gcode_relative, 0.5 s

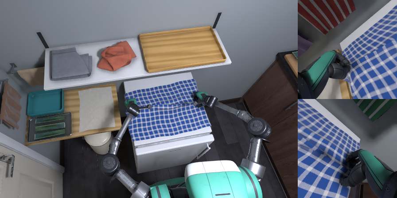R 663 -239 19, 1 1 -100, 100 1 1, 62, tips 15 6 124, 21 81 126, 4 85 125, -12 80 122, -27 78 109. L 665 231 75, 0 0 -100, -100 1 0, 0, tips 18 -51 119, 21 -60 126, 4 -50 123, -12 -49 122, -28 -51 109. Base. Camera 57 301 1360, 45 -13 -88, -20 -98 4

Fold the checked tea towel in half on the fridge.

T1 G91 G1 X0.0 Y0.0 Z0.0 A0.0 B0.0 C0.0 S44.4
T1 M100 (thumb) -0.1 6.1 -0.1
T1 M100 (index) 0.0 -6.4 0.0
T1 M100 (middle) 0.1 -6.5 -0.1
T1 M100 (ring) 0.0 -7.7 0.1
T1 M100 (little) -0.1 -7.7 0.0
